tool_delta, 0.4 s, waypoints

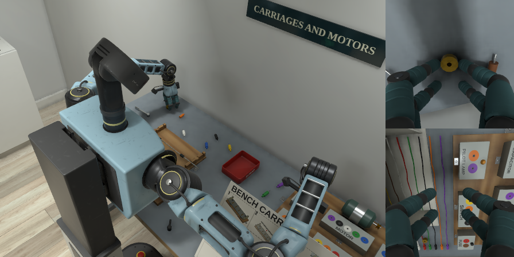R 354 869 569, 0 100 0, 72 0 69, 36, tips 18 -26 131, 19 26 131, -19 26 131, -19 -27 131. L -80 1018 1333, 8 100 3, -38 0 93, 24, tips 19 20 131, 19 -21 131, -19 -20 131, -19 22 131. Base. Camera 1039, 2 66 75, 100 -3 0

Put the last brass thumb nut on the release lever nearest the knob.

R500500500500500500501t500500500i500500500m500500500r500500500 L500500502500500500499t500500500i500500500m500508500r500494500 B500500500
